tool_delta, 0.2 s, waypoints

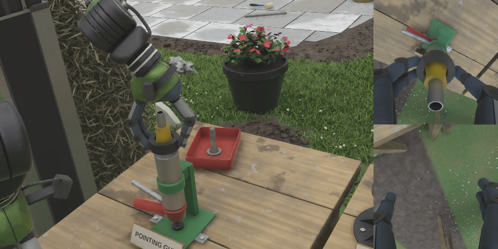R -243 415 373, 5 100 -7, 61 -8 -79, 126, tips 0 -75 146, 12 74 147, -12 74 147. L -88 411 695, -1 100 1, 97 1 -24, 49, tips 0 35 145, 12 -32 146, -12 -32 146. Camera 640, -5 48 87, 99 11 0

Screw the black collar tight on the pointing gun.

R500500500500500500500 L501499500499500571485t500488498i500509499m500509499
